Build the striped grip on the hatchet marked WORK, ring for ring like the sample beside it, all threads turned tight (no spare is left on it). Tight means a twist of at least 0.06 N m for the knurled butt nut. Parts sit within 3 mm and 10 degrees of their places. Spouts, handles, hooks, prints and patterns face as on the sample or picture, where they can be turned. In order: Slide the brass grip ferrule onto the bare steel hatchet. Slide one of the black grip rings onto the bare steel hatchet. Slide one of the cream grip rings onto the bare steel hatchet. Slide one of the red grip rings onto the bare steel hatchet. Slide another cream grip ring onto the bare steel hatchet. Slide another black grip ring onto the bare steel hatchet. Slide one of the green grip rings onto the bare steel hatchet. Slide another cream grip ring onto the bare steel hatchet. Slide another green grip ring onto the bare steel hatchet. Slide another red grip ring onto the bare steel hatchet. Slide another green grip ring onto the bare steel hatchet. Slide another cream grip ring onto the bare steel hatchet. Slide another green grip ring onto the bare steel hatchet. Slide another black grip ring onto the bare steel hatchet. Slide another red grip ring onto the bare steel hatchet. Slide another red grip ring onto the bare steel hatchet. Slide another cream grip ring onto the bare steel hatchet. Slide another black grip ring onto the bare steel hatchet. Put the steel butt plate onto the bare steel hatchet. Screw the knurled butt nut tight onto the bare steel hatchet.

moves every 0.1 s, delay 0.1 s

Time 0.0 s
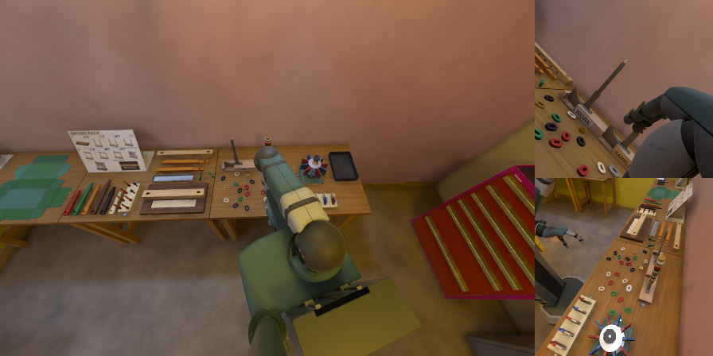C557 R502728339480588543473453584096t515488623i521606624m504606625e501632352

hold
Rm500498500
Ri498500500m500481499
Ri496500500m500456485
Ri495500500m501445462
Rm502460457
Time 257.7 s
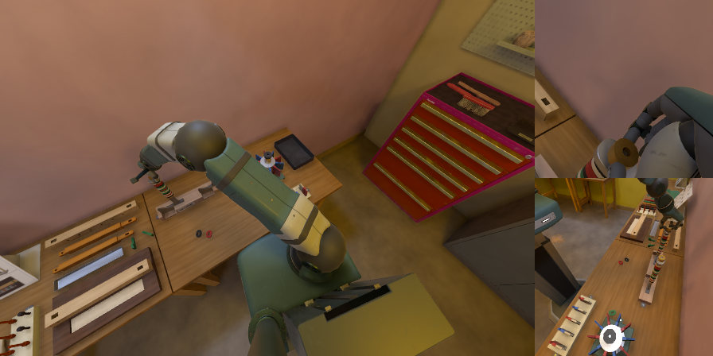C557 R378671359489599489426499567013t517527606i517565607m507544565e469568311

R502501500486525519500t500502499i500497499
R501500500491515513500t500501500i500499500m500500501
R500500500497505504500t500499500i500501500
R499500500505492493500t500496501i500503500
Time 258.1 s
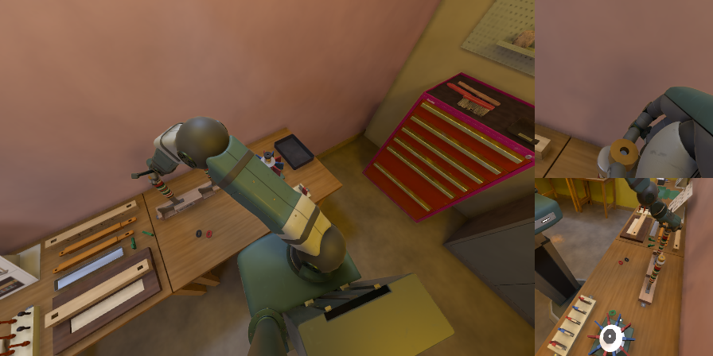C557 R377670358458588479456500590013t517527607i517566608m507545564e470566311

R499500500511481484500t499494500i499505500
R499499500516472479500
R498499500520466479500t500498499m500499503
R498499499524461481500t500500499m500499505
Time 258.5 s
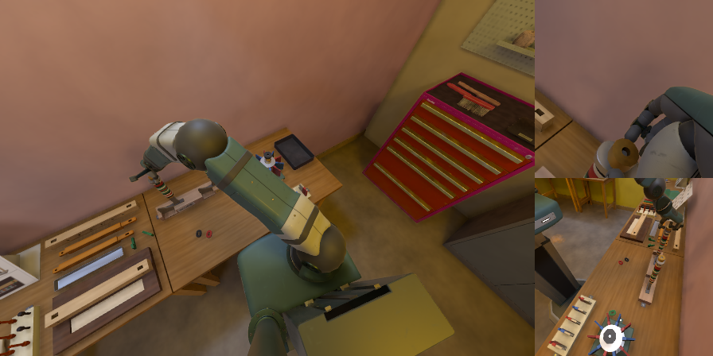C557 R378671359485598487430499572021t517521607i517571608m507545565e470567311

R499499499527458484500m500499507
R499499498530457488500
R499499498533458492500t501505500i501495500m500500504
R500500498535463497500
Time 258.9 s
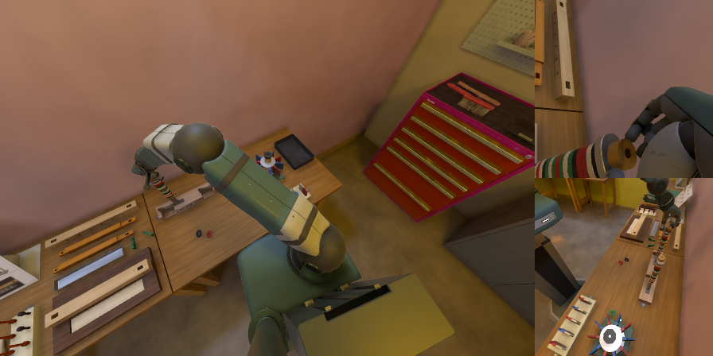C557 R378670360504597525402499519020t517522606i517571608m507543572e468568310

R501500498535468501500i501495499
R501500498533475504500t500502500i501495500
R501500499529481506500t499497500i500495500
R501501500518490504500t499499499i500499499
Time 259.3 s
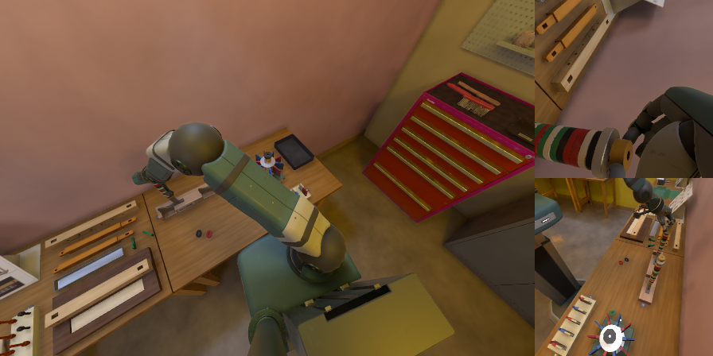C557 R377669360483573566403499475014t518526607i518565608m507544574e468566307

R501501500505497501500t500502499i500498498m500500498
R501500501490506498500t500505498i501496497m500500497
R500499502478513495500t500504499m500500497
R499499502469521494500t500505499i501494498m500500497
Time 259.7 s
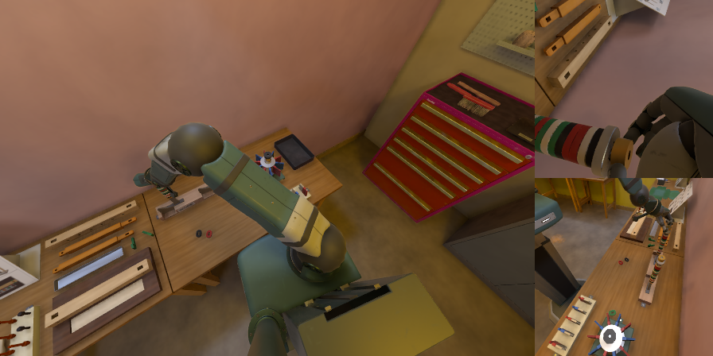C557 R377670361482573566403499475012t517527606i518564607m507544572e468566307

R500499502465528496500m500500497
R500499501464535501500m500500497
R500500501466539505500m500500497
R501500501468542510500
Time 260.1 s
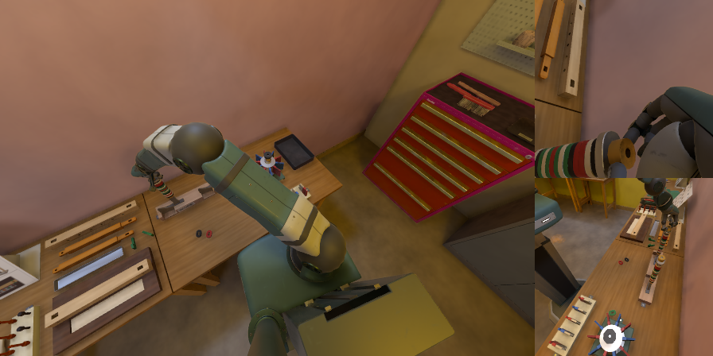C557 R378670360504597525402499519012t517527607i518565608m507544568e468568309

R501501501471543514500m500500497
R501501501474541517500
R501501500478537520500
R501501500482531521500m500501498
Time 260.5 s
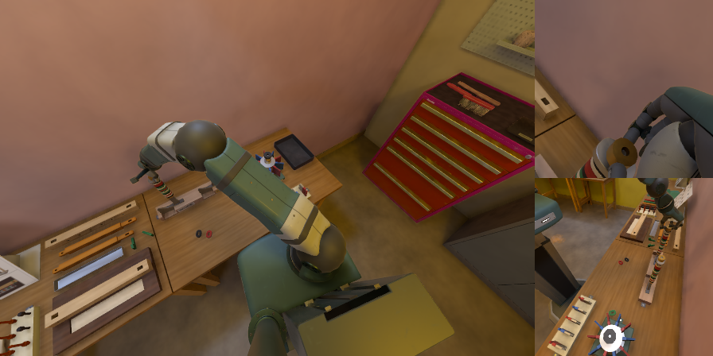C557 R378671359485598486431500572012t517527607i518565608m507544565e469568311

R501501500486525520500
R501501500492515513500
hold
hold
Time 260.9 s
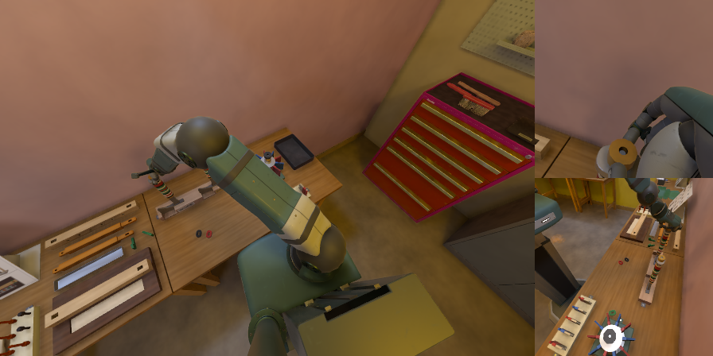C557 R377670358458588479455500590012t517527607i517565608m507545563e470566311

hold
R499501499500500500500t501502499i501497499
R499501499500499499500t499500500i500499500
R499500500505491492500t500498500i500502500
R499500500510481484500t499495500i499504500
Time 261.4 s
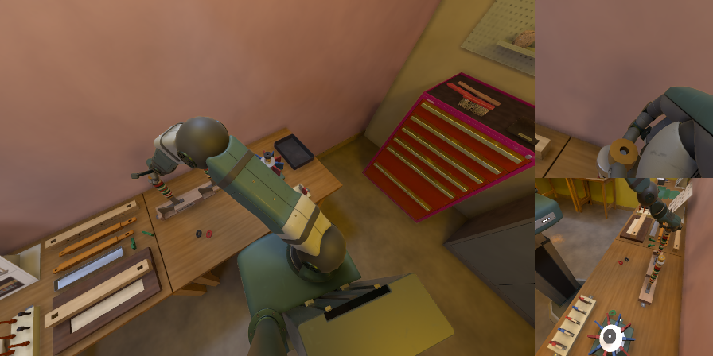C557 R377671358460589479454500589013t516527607i518566608m507545563e470566311

R498500500515473480500t499493501i499506500m500499503
R498499500519466480500t500495500m500500506
R499498499524461482500t501499500m500500506
R499499499527458484500t501501499m500500506
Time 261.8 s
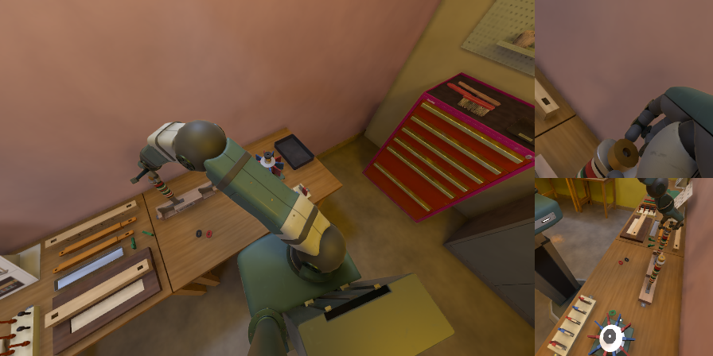C557 R378671359493600493421499561022t516520607i517571608m507544567e469568311

R499499498531457488500m500499505
R499499498533458492500t501505500i501495500m500499504
R500499498535463497500
R501500498535468501500i500495500
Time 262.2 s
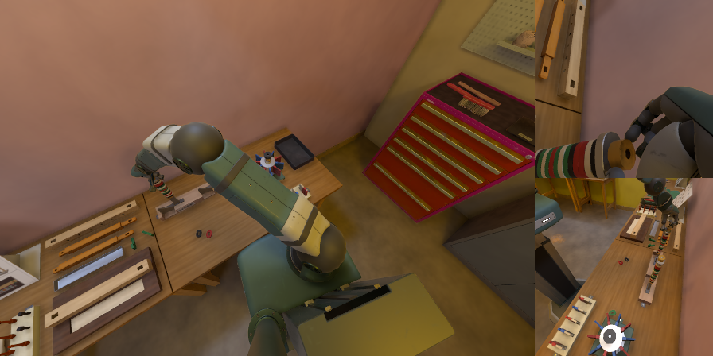C557 R378670360501593538400499504018t517524607i517569608m507543573e468568309

R501501498533475504500t500502500i501495500
R500500499529481506500t500502500i501495500
R500500500518490504500t499499499i500499499
R501501500505497501500t499501498i500498498m500500499
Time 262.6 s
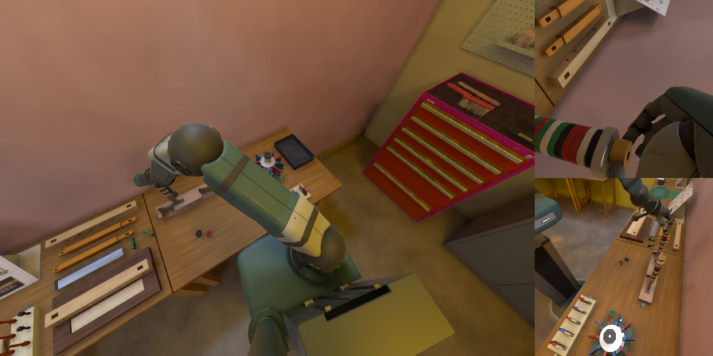C557 R377669361480569569404500472013t518526607i518565609m507543574e468566307

R501500501490506498500t500504498i501496497m500500497
R500499502478513495500
R500499502469521494500t501505499i501494499m500500497
R500500502465528496500m500500497
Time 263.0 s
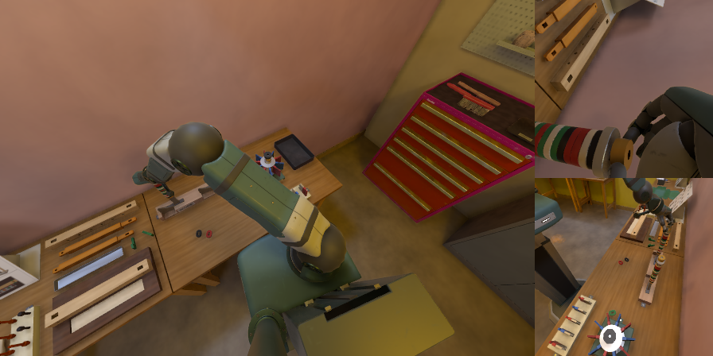C557 R377670361485576563402499478012t517527606i518565607m507543571e468566307

R500500502465534501500m500500497
R501500501466539505500i501493497m500500497
R501500501468542510500i501493497m500500497
R501501501470543514500
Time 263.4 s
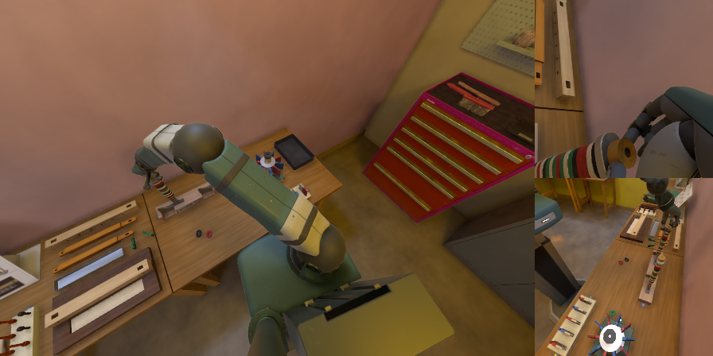C557 R378671359504599513406499534012t518527607i518565608m507543567e468568310

R501501501474541517500m500500497
R501501500478537520500
R501501500482532521500
R501501500486525520500i501495498m500501499
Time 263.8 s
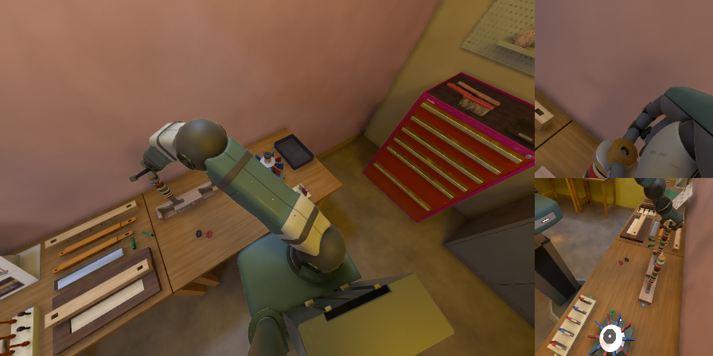C557 R378671358475595482440500580012t517527607i518565608m507543564e469567311

R500501500492515513500t500501499i500498499m500501500
R500500500498504504500t500499500i500501500m500500501
R499500500505492493500t500496501i500503500
R499500500510481484500t500494500i500505500
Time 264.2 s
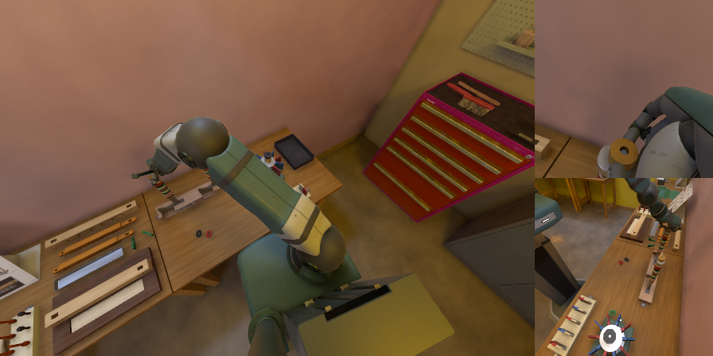C557 R377671358460589479454500589013t517527607i517566608m507544564e470566311

R499499500516472480500t499494500i499506499m500499504
R498499500520466479500t499498499m500500506
R499499499523461481500i499502500m500500506
R499499498527458484500m500501505
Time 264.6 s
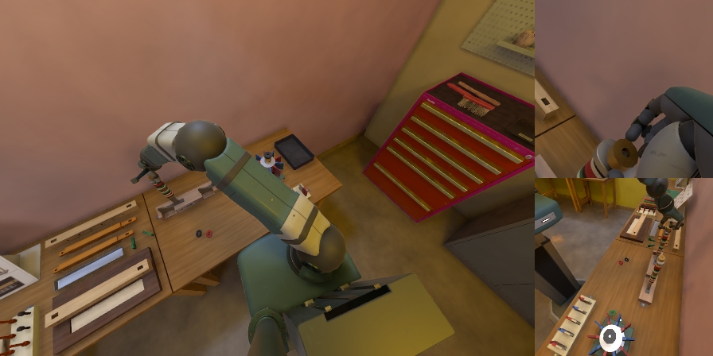C557 R378671359494600493421499561022t516521607i517572607m507543569e469568311

R499499498530457488500m500500504
R499499498533459492500t501505500i501495500
R500500498535463497500
R501500498535468501500i501495500
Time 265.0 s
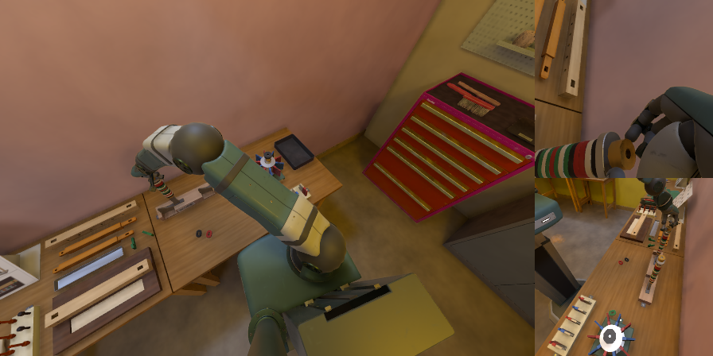C557 R378670360501593538400499504018t517524606i517570608m507543574e468568309

R501500498533475504500t500502500i500495500
R500500499529481506500i500495500
R500500500518490505500t499498499i500499499
R501500500506497502500t500501499i501498498m500500499
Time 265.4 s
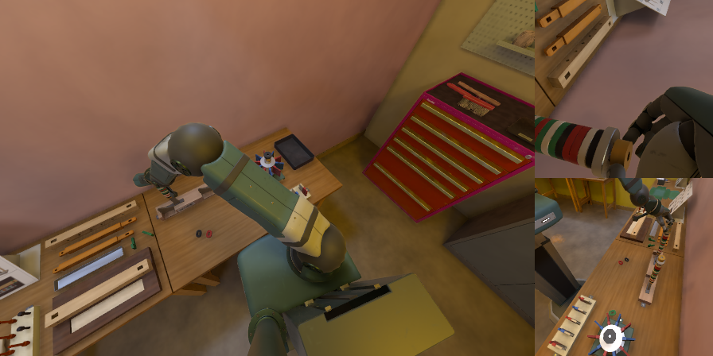C557 R377669361480569569404500472013t517526607i517565608m507543574e468566307

R501500501490506497500t500504499i501496498m500500497
R500500502477513494500
R500499502469521494500t501505498i501494498m500500497
R500500502465528497500t501505498m500500497
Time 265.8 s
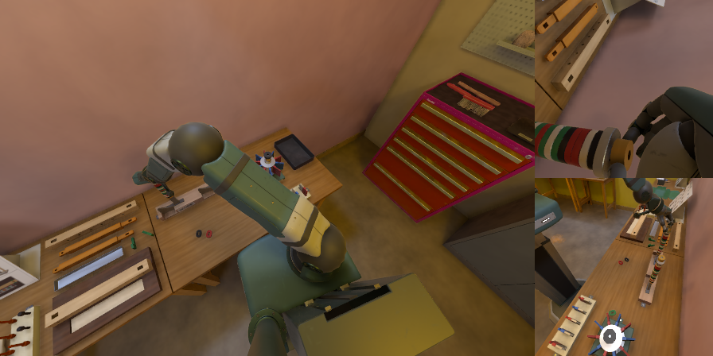C557 R377670361489580559402500482012t517527606i518565607m507543571e468566307

R500500502464535501500i501493498m500500497
R500500501465539505500t500504499m500500497
R501500501468542510500m500500497
R501500501471543514500
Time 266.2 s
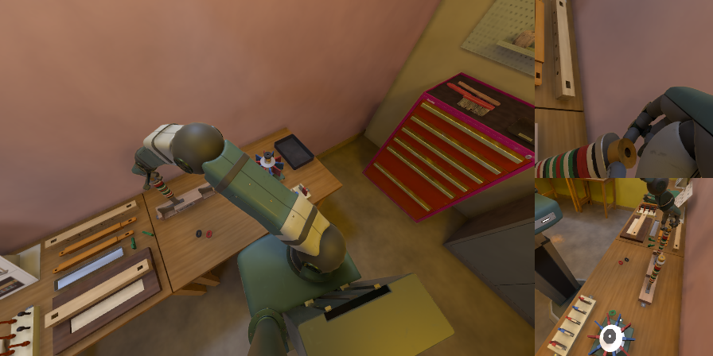C557 R378671359504599513406499534012t518527607i518565608m507543567e468569310

R501501501474541517500m500500497
R501501500478537520500
R502501500482532521500
R502501500486525519500m500501499
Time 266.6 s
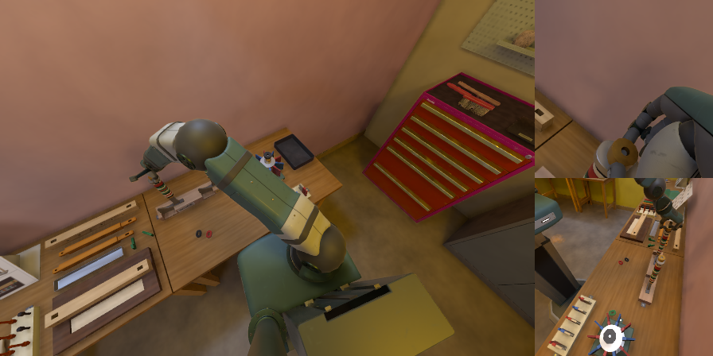C557 R378671358480597484435499576012t517527607i518565608m507543564e469568311

R501500500492514512500
R500500500497505505500
hold
hold
